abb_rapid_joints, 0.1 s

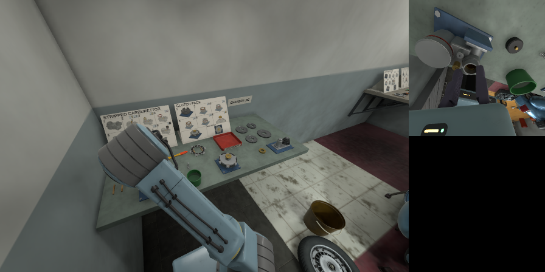R joints -52 38 -40 103 16 59 125, 517 209 902, -1 1 -100, 60 -80 -1, 27. Torso joints 466. Camera 20 151 1468, 74 -31 -60, -38 -92 0
MoveAbsJ [-51.7,38.1,-39.6,103.5,15.8,58.6,124.6], vmax, fine, tool0;
g_MoveTo 26.8;
Set_torso [465.6];

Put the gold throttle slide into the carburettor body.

MoveAbsJ [-51.7,38.2,-39.6,103.5,15.9,58.6,124.6], vmax, fine, tool0;
g_MoveTo 35.7;
